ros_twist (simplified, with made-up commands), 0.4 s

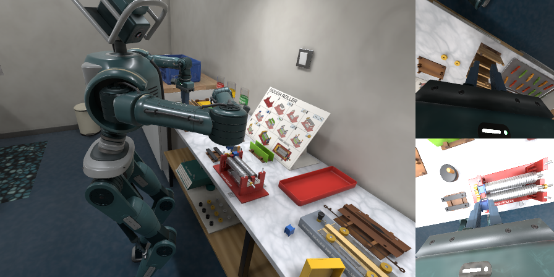R 424 -75 150, 25 7 -97, 26 -97 -1, 18. L 271 351 176, 1 0 -100, -50 86 0, 25. Base. Camera 187 -844 597, 16 86 -48, 99 -16 4

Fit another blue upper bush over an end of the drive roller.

right_twist: {linear: {x: -0.001, y: 0.006, z: -0.008}, angular: {x: 0.00, y: 0.00, z: 0.00}}
right_gripper: {position: 0.000}
left_twist: {linear: {x: 0.000, y: 0.000, z: 0.000}, angular: {x: 0.00, y: 0.00, z: 0.00}}
left_gripper: {position: 0.025}
cmd_vel: {linear: {x: 0.000, y: 0.000}, angular: {z: 0.000}}
